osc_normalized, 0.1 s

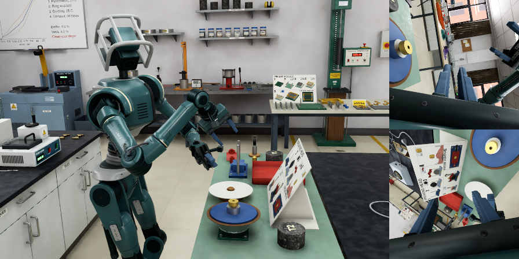R 513 -203 1165, 41 49 -77, -71 -36 -61, 64. L 441 -109 1023, 50 -87 2, -34 -17 92, 15. Base. Camera 721 -1628 1564, -22 94 -25, 98 22 -3

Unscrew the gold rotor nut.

[0.010, 0.032, -0.068, 0.004, 0.075, -0.052, -0.16, -0.036, -0.009, -0.103, -0.050, 0.078, 0.081, 0.74, 0.000, 0.000, 0.000]
